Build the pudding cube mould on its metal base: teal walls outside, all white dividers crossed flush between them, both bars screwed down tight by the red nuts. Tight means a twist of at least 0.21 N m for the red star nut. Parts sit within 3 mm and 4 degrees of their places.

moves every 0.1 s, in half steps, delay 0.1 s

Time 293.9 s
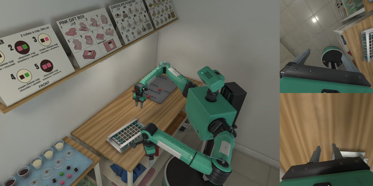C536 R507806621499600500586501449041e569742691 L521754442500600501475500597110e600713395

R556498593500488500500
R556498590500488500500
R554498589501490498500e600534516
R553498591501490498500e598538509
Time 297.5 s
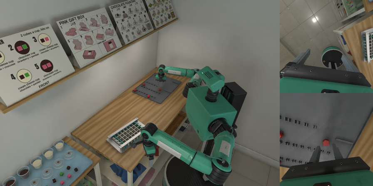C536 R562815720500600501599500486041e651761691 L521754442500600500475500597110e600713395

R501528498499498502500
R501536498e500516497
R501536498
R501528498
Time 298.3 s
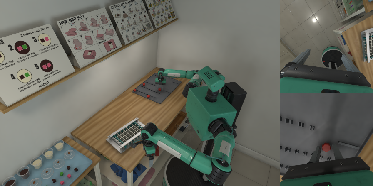C536 R562826720500600501599500487041e651764691 L521754442500600500475500597110e600713395

R501498498502500501460
hold
hold
hold
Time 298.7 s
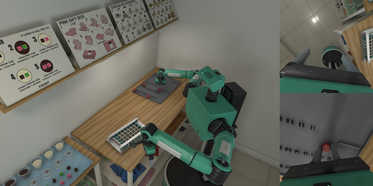C536 R562826720499600501599501487031e651764690 L521754442500600500475500597110e600713395

R503494500
R501470498e499496502
R501440496e502490501
R495418483e496484505
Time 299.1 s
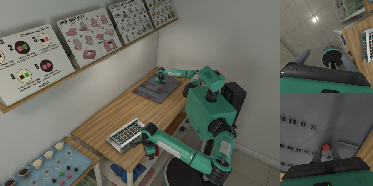C536 R562822720499600501599501487030e651763690 L521754442501600500475500597110e600713395

R487410464498498499500e492484507
R476424440498496499500e485488509
R467444420500494500500e478488511
R461462408500494500500e469492513
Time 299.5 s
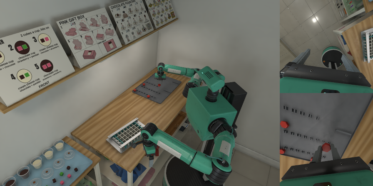C536 R558805710499600501599501489030e650760691 L521754442500600500475500597110e600713395

R460474402498496499500e462496516
R459482398498494499500e455496518
R459488401e445494518
R460492399497494500500e442492518
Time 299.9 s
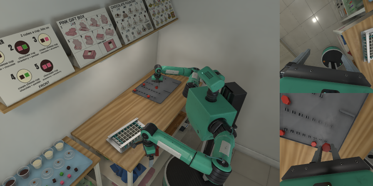C536 R549800688500600502600500493030e642759695 L521754442501600500475500597110e600713395

R459496398497494500500e434488519
R460498399500494500500e427486518
R459498398500494500500e414484515
R460498399500494500500e406482512
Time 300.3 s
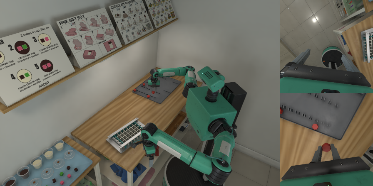C536 R539799666500600502600500497030e628756698 L521754442500600500475500597110e600713395

R459498401499494502500e406476509
R460498399497496500500e398474503
R460498399498496499500e387470497
R459498401500494500500e383470489
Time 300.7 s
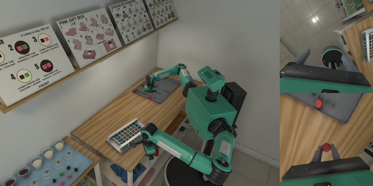C536 R530799644500600501600500501030e607751700 L521754442500600500475500597110e600713395

R459498401499494502500
R457496400499494502500
R460498402500494500500
R459498401500496500500
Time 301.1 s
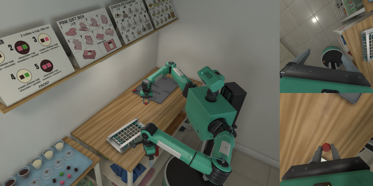C536 R520800622500600501600500506030e581745696 L521754442500600500475500597110e600713395

R459498401499496502500
R458498402499494502500e395470439
R459496404499494502500
R459496401500494500500
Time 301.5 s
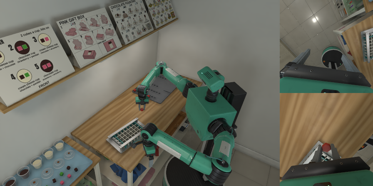C536 R511800600500600501600500510030e556738684 L521754442500600500475500597110e600713395

R459498401500494500500
R458498402499494502500
R458498402499494502500
R459498401499496502500e430490408
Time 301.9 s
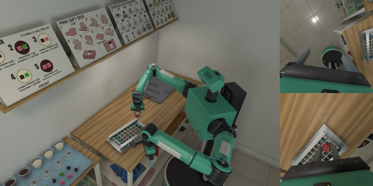C536 R502800577500600501599500514030e537735666 L521754442500600500475500597110e600713395

R459498401499496502500e436490403
R456498401499494502500e443492401
R456498401499494502500
R458498402499494502500
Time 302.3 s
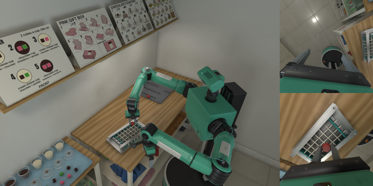C536 R492800555500600501598499518030e523732645 L521754442500600500475500597110e600713395

R456498404499494502500
R456498404500494503500
R458498405500494503500
R460498409499496502500
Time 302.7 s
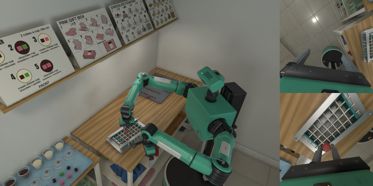C536 R483800533500600501597500522030e514733623 L521754442500600500475500597110e601713395

R465498421499496502500
R479498455
hold
R499496504
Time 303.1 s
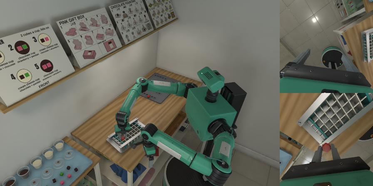C536 R477800518500600501597500525030e512735605 L521754441500600501475499597110e601713395

R501498506499500502500
R500498503
R498498499
R491498480500498500500
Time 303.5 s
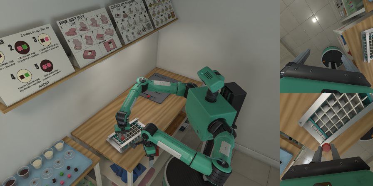C536 R477800519499600500597501525030e512735605 L521754441500600501475500597110e601713395

R486500463
R486500466
R492500481499492502500
R499498494499454502500
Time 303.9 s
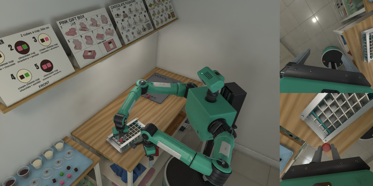C536 R474800512500600501596500526030e512736598 L521754441500600501475499597110e601713395

R502498501500416500500e501502493
R502498504500400500500
R500498503500398500500
R502500501500398500500
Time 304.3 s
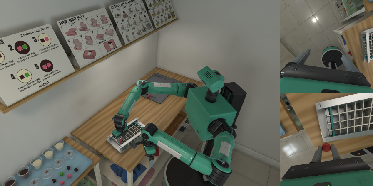C536 R474800511499600500563500578030e512736597 L521754441500600501475500597110e601713395

R502498501500406500500
R502498504500442500500
R502498504500478500500
hold
